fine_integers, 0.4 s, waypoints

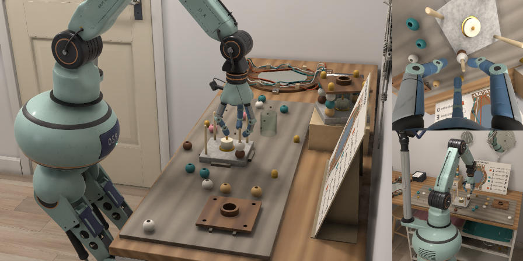R 488 -68 911, 0 0 -100, 85 52 0, 45, tips 0 -30 146, 26 15 146, -26 15 146. Base. Camera 832 -1617 1640, -26 87 -42, 96 27 -3
48819,-6781,91066,15319,27420,14,4469,0,-3033,14636,2635,1517,14631,-2613,1536,14620,0,0,0

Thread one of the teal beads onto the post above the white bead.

46412,-9604,93832,13052,28578,-59,4481,0,-3041,14634,2675,1575,14634,-2624,1557,14623,-65,-2,1
